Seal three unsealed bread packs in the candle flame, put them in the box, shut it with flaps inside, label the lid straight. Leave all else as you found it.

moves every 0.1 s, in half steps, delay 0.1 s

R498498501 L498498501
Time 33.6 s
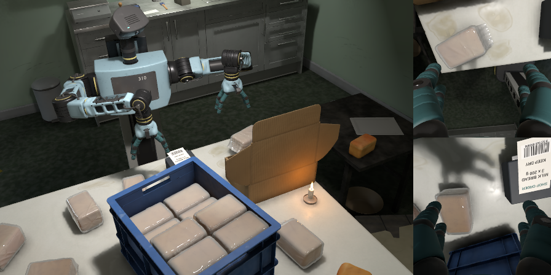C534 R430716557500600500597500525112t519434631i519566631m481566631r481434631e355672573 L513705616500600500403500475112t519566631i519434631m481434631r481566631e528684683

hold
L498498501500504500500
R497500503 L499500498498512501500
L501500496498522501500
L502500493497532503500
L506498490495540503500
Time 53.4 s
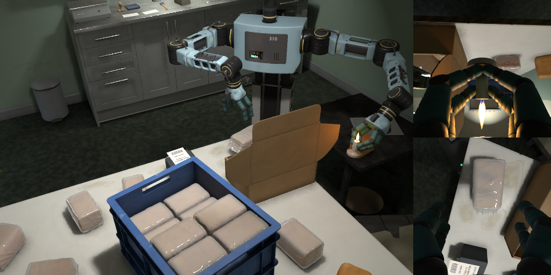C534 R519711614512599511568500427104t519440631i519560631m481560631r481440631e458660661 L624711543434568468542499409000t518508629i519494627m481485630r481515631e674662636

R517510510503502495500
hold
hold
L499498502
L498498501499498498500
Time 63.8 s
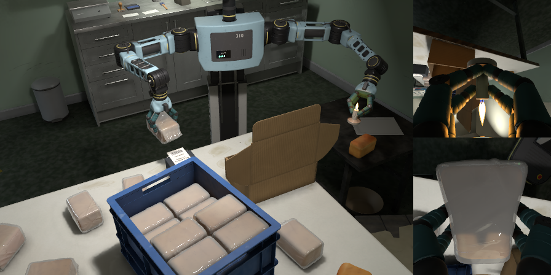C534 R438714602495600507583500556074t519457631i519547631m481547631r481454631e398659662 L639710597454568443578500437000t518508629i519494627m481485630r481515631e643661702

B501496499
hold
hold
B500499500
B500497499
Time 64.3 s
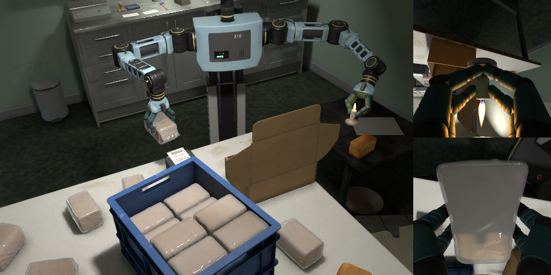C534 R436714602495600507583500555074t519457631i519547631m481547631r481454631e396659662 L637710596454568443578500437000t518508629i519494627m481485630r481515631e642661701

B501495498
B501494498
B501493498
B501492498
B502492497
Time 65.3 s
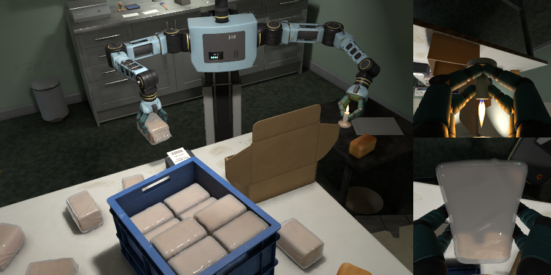C534 R427714601495600507584500554074t519457631i519547631m481547631r481454631e388659662 L628711592453568444577500436000t518508629i519494627m481485630r481515631e634661697

B502490497
B502491497
B502491497
B502492497
B501493498
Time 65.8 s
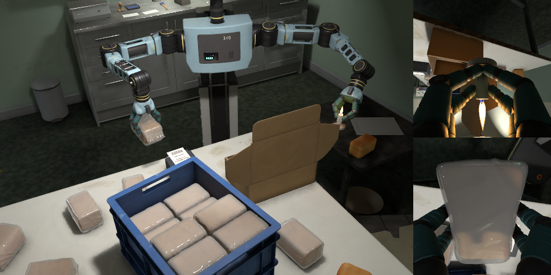C534 R420714601496600507585500553074t519457631i519547631m481547631r481454631e382659662 L622710589453568444576500435000t518508629i519494627m481485630r481515631e629661694

B501494498
B501495499
hold
hold
B500499499
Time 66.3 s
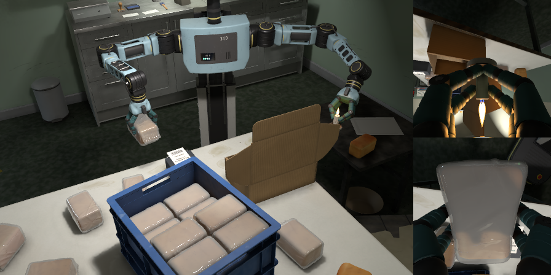C534 R417715600496600507585500553074t519457631i519547631m481547631r481454631e379659662 L618710588452568445575499434000t518508629i519494627m481485630r481515631e626661692

B500498499
B501497499
B501496499
B501494498
B501493498
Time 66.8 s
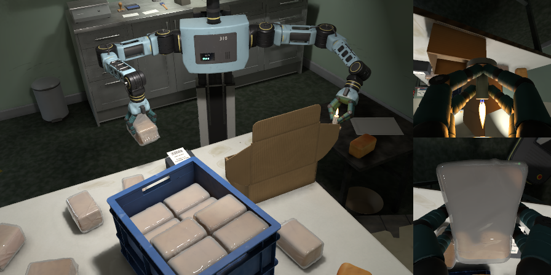C534 R416714600496600507585500552074t519457631i519547631m481547631r481454631e378659662 L617710587452568445575500434000t518508629i519494627m481485630r481515631e625661692

B502492497
B502491497
B502490497
B502489497
B502489496
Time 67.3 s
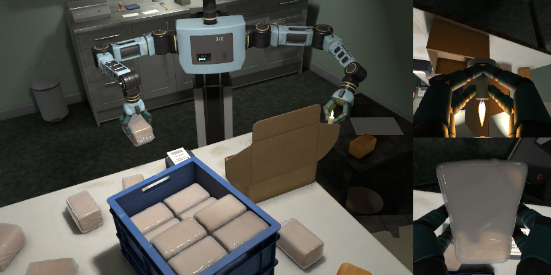C534 R410714600496600507586500552074t519457631i519547631m481547631r481454631e373659662 L611711585452568445575500433000t518508629i519494627m481485630r481515631e620661689

B502489496
B502490497
B503490497
B502491497
B502491497
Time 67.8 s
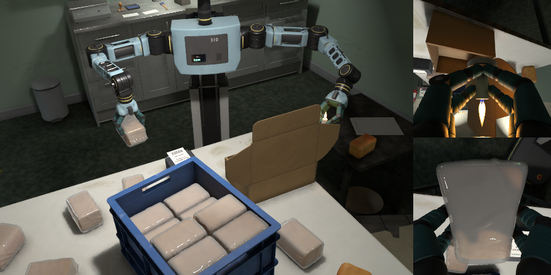C534 R404714600496600507586500551074t519457631i519547631m481547631r481454631e367659662 L605710583451568446574500433000t518508629i519494627m481485630r481515631e615661686

B502492498
B502493498
B501495498
B500496498
B500497499
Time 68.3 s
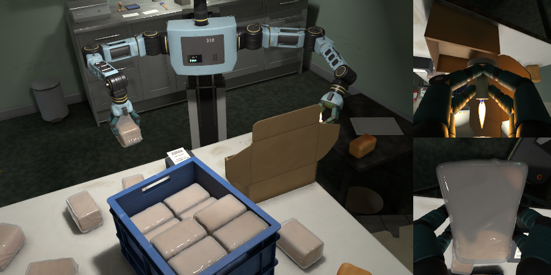C534 R398715599496600508587500550074t519457631i519547631m481547631r481454631e363659662 L599710580451568446573500432000t518508629i519494627m481485630r481515631e610661684

hold
hold
B501498500
B501497499
B501495498
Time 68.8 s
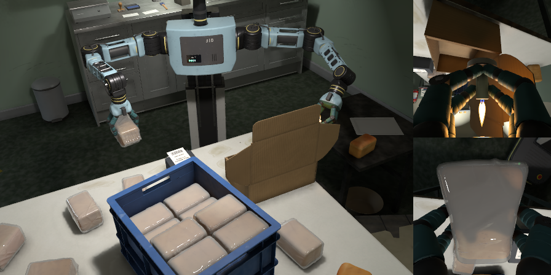C534 R398714600496600507587500550074t519457631i519547631m481547631r481454631e362659662 L598710580450568446573500432000t518508629i519494627m481485630r481515631e609661684

B501494498
B502492498
B502492497
B502491497
B502490497
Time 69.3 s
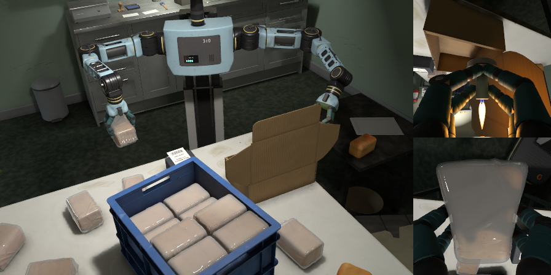C534 R393714599496600507587500549074t519457631i519547631m481547631r481454631e358659662 L594710578450568447572500431000t518508629i519494627m481485630r481515631e606661682

B502489497
B502490496
B502490496
B502489497
B502489497
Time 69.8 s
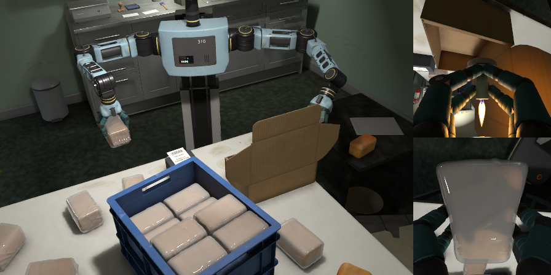C534 R387714599496600508588500548074t519457631i519547631m481547631r481454631e352659663 L587710576449568448572499430000t518508629i519494627m481485630r481515631e600661679

B502490497
B502492497
B502493498
B501493498
B501494498
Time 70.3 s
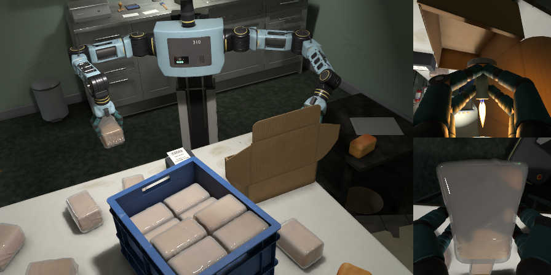C534 R381715599496600508588500547074t519457631i519547631m481547631r481454631e347659663 L580710574449568448571499429000t518508629i519494627m481485630r481515631e595661677

B501496498
B501498499
hold
B500499500
B500498500
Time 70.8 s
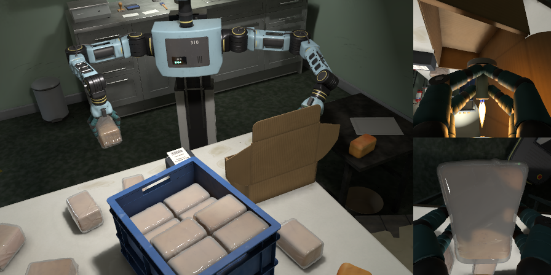C534 R378715599496600508589500547074t519457631i519547631m481547631r481454631e345659663 L578710573449568448571500429000t518508629i519494627m481485630r481515631e593661676

B501496499
Rt500505500 B501495498
B501494498
B501493498
B502492497
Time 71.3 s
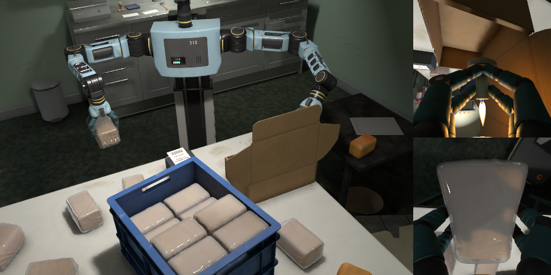C534 R376714599496600508589500546074t519457631i519547631m481547631r481454631e343659663 L575711572448568449570500429000t518508629i519494627m481485630r481515631e591661675

B502491497
B502490497
B502489497
B503489496
B502489496
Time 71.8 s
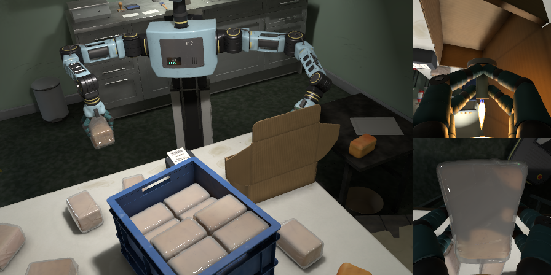C534 R371714599496600508589500545074t519457631i519547631m481547631r481454631e337659664 L570711570448568449570500428000t518508629i519494627m481485630r481515631e586661673

B502490497
B502490497
B502491497
B502491497
B502493498
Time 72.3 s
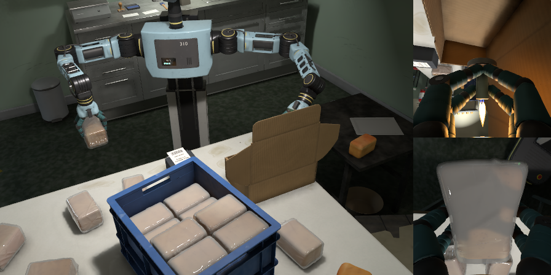C534 R363714599496600508590500544074t519457631i519547631m481547631r481454631e331659664 L562710568447568450569500427000t518508629i519494627m481485630r481515631e580661671

B501494498
B501495498
B501496499
hold
hold
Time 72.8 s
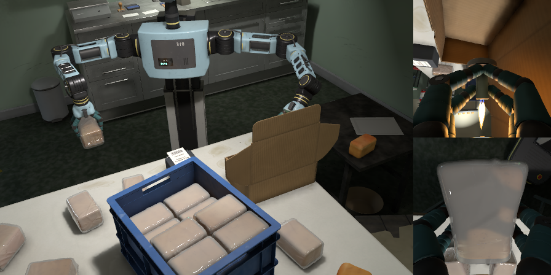C534 R359714600496600508590500544074t519457631i519547631m481547631r481454631e328659664 L558710567447568450568500427000t518508629i519494627m481485630r481515631e577661669

B500499499
B500497499
B501496499
B501495498
B502493498
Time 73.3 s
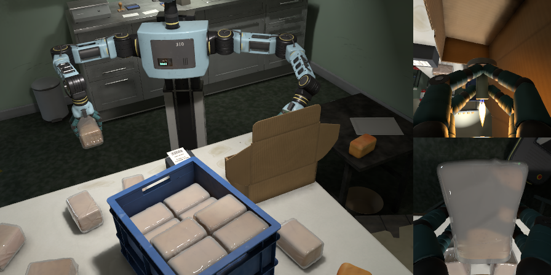C534 R359714600496600508590500543074t519457631i519547631m481547631r481454631e327659665 L557711566447568450568500427000t518508629i519494627m481485630r481515631e576661669

B502492498
B502491497
B502491496
B502490497
B502489497
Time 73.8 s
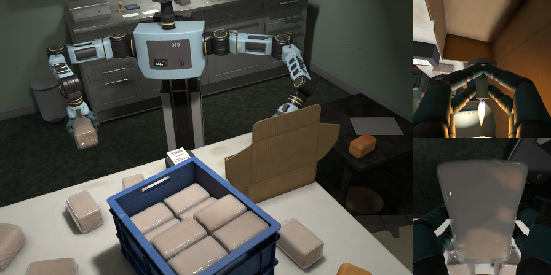C534 R354714600496600508590500543074t519457631i519547631m481547631r481454631e322659665 L552711564446568451567500426000t518508629i519494627m481485630r481515631e571661667

B502489497
B502490496
B502490497
B502490497
B502491497
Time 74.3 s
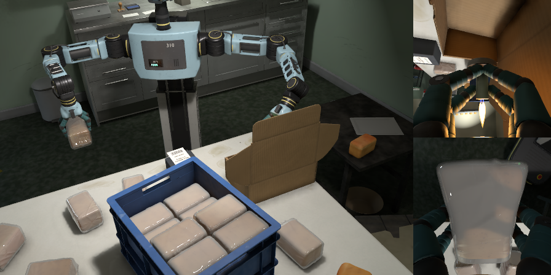C534 R346714600497600508591500541074t519457631i519547631m481547631r481454631e317659666 L544710562446568451566500425000t518508629i519494627m481485630r481515631e565661665

B502492497
B502493498
B501494498
B501495498
B501496499
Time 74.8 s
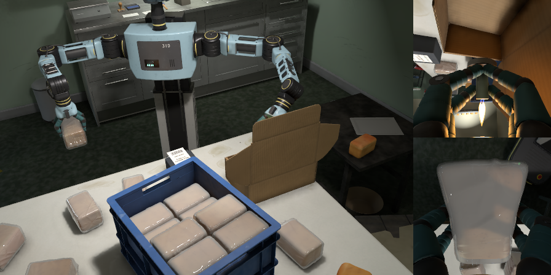C534 R342714600497600508591500541074t519457631i519547631m481547631r481454631e312659666 L539710561445568452566500425000t518508629i519494627m481485630r481515631e561661663

hold
hold
B500497499
B501494498
B501492497
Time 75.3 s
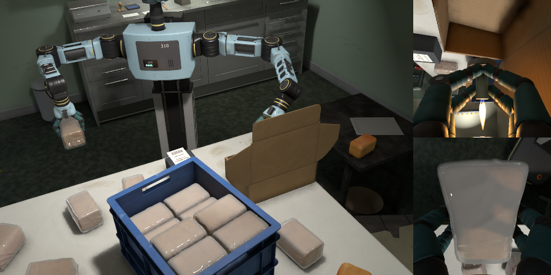C534 R340714600497600508592500540074t519457631i519547631m481547631r481454631e311659667 L537711560445568452566500424000t518508629i519494627m481485630r481515631e559661663

B502493498
hold
hold
hold
hold
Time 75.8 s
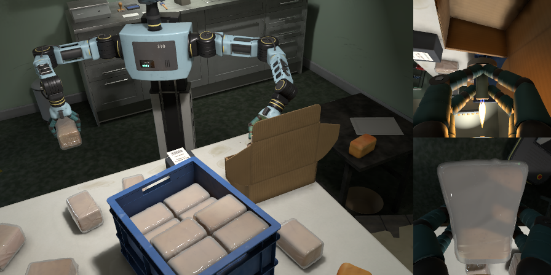C534 R336715601497600508592500540074t519457631i519547631m481547631r481454631e308659667 L533710559445569452565499424000t518508629i519494627m481485630r481515631e556661662

hold
hold
hold
hold
hold
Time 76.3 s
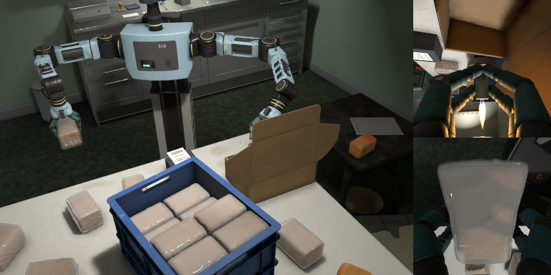C534 R336714601497600508592500540074t519457631i519547631m481547631r481454631e308659667 L534710560445568452565500424000t518508629i519494627m481485630r481515631e556661662

hold
hold
hold
hold
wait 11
L453502509500494500500
